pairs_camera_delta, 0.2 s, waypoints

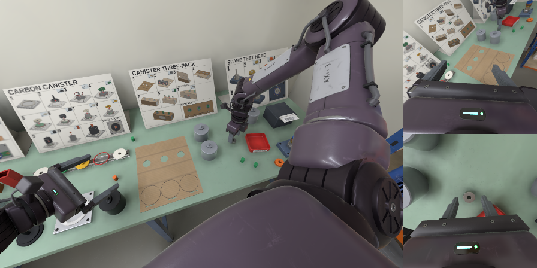R 161 13 791, 0 64 77, 64 -59 49, 54. L -286 110 451, 42 -31 86, 74 67 -12, 110. Base. Camera 653, 0 -65 -76

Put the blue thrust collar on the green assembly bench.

R: position x=+40 y=-44 z=-67 rotation rx=+4.8 ry=+13.7 rz=+12.9 | L: position x=+0 y=+0 z=+0 rotation rx=+0.1 ry=+0.0 rz=+0.0 | base forward=+1 left=+0 turn_left=+0.1
